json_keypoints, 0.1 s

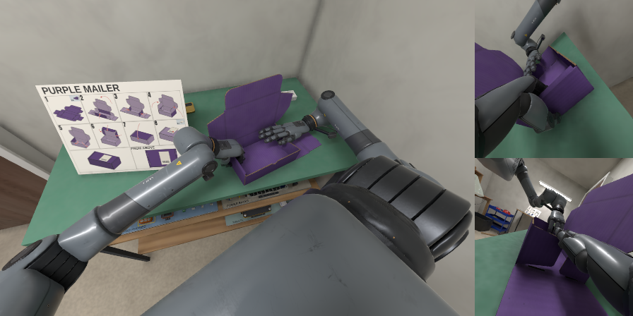R 369 -430 2, 2 56 -83, 36 77 53, 27, tips 56 104 74, 33 142 97, 6 153 102, -22 144 97. L 405 -227 25, 10 -11 -99, 13 99 -9, 12, tips 17 -36 121, 25 -65 124, 6 -65 125, -14 -64 120. Base. Head -35 55. Camera 107 -39 558, 47 -33 -82, -57 -82 0
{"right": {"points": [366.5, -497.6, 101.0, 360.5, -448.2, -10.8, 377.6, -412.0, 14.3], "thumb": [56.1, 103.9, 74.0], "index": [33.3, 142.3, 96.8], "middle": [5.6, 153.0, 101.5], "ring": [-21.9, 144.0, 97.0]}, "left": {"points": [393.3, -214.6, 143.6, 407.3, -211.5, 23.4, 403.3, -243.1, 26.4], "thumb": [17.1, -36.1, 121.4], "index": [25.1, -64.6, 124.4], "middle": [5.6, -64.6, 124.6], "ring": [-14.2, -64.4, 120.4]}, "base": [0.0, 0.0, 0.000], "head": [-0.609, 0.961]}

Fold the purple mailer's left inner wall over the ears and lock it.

{"right": {"points": [367.3, -498.6, 88.2, 357.0, -448.0, -22.8, 375.5, -411.2, 2.9], "thumb": [58.1, 102.9, 74.0], "index": [33.0, 142.5, 96.6], "middle": [5.6, 152.4, 100.9], "ring": [-21.8, 142.7, 98.5]}, "left": {"points": [395.1, -215.8, 143.4, 408.2, -218.8, 23.7, 405.7, -238.6, 25.6], "thumb": [20.1, -58.1, 112.4], "index": [24.1, -47.6, 118.4], "middle": [5.6, -54.6, 120.6], "ring": [-14.2, -61.4, 119.4]}}
